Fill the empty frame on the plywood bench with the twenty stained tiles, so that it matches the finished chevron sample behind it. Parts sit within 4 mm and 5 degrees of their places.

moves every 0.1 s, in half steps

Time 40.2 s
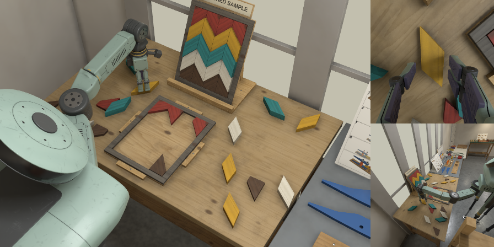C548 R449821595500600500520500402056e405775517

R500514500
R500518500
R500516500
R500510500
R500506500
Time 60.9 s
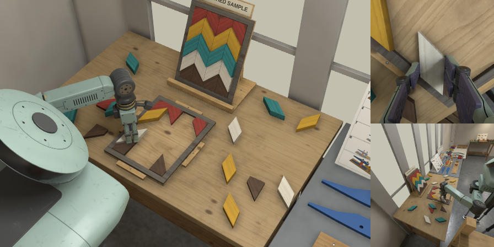C548 R442822530500600500517500402041e362763488

R498502500500500500510
R498502500500500500508
hold
hold
hold
hold
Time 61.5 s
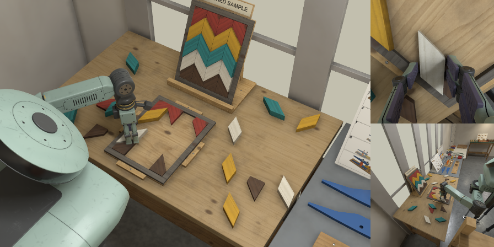C548 R442823530500600500517500402049e362763488

R500488500
R498478500500498500500
R490472506500490500500
R476474511500482500519
R453482518500466500500
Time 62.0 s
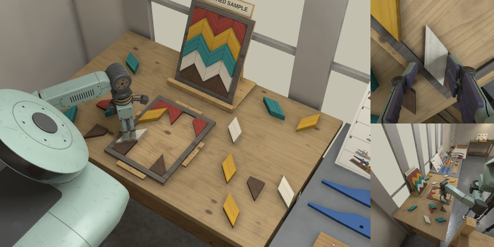C548 R439817532500600500526500403054e362761486

R433492528500450500500e471508469
R417502535500436500500e465526469
R409506539500430500500e467522467
R415512535500434500500e475506465
R425516530500442502500
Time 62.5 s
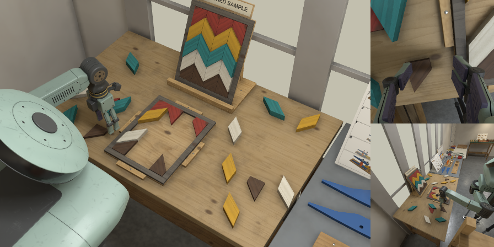C548 R420818540501600500570500428068e354764477

R447520520500460502500
R470518513500478500500
R488510506
hold
R500500500502500502500
